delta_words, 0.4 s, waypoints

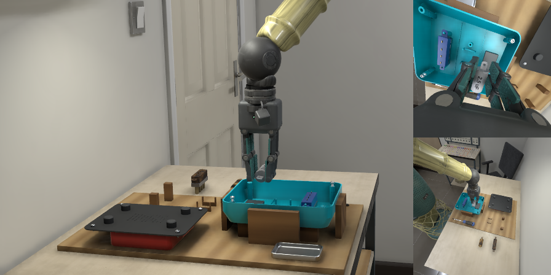R 98 355 1347, -1 100 1, -95 -1 31, 25. Base. Camera 1339, -1 20 98, 100 4 0

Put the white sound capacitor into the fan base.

R right 33 down 12 near 31 tipaway 0 close 25 B500500500
